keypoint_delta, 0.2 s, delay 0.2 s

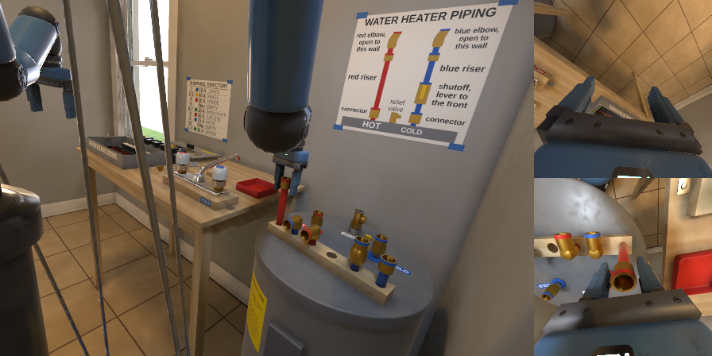R 89 234 708, 0 100 1, -79 -1 62, 48. L -621 98 742, -5 99 11, -100 -6 6, 94. Camera 387, 4 28 96, 99 -13 0

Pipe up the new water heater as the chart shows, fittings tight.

R500500500478499517522500483 L500500500500500500500500500
